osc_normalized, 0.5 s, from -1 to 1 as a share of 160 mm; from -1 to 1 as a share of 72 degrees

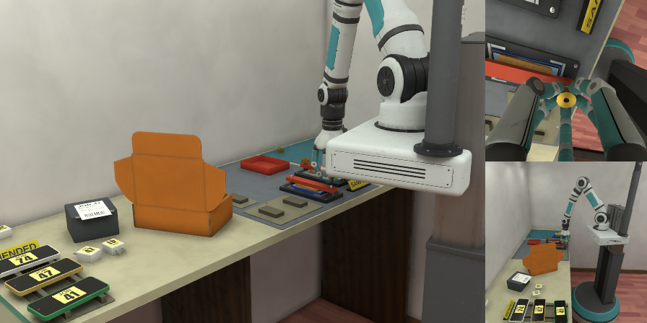R 354 -230 73, 0 1 -100, -64 77 0, 23, tips 0 -19 147, 19 -6 146, 12 16 147, -12 16 147, -18 -6 146. Base. Camera -323 1235 600, 54 -79 -28, -83 -56 -3

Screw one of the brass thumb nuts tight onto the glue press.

[-0.006, -0.002, -0.097, 0.000, 0.005, -0.015, 0.89, 0.000, 0.006, -0.008, 0.000, 0.000, 0.000, 0.003, 0.001, -0.006, 0.000, 0.000, 0.000, 0.001, 0.009, 0.000, 0.000, 0.000, 0.000]
